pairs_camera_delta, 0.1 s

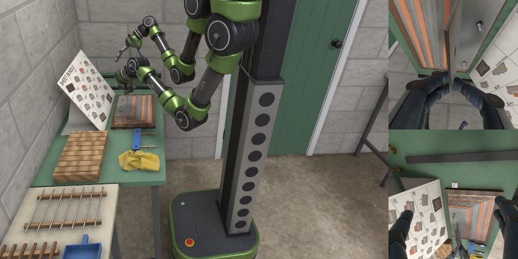R -359 -376 1594, -25 92 31, 95 16 27, 126, tips 0 -75 145, 12 74 147, -12 74 146. L -338 -204 1425, -13 31 94, -99 5 -15, 0, tips 0 6 144, 12 -6 146, -12 -6 146. Base. Camera 1583, 5 -83 -56

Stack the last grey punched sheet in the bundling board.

R: position x=+0 y=+0 z=+0 thumb thumb_x=+0 thumb_y=+0 thumb_z=+0 index index_x=+0 index_y=+1 index_z=-1 middle middle_x=+0 middle_y=+0 middle_z=+0 | L: position x=-5 y=+20 z=+27 rotation rx=+0.1 ry=+1.2 rz=+1.1 grip=+1 thumb thumb_x=+0 thumb_y=-29 thumb_z=-20 index index_x=+0 index_y=+27 index_z=-16 middle middle_x=+0 middle_y=+24 middle_z=-15 | base forward=+0 left=+0 turn_left=+0.0
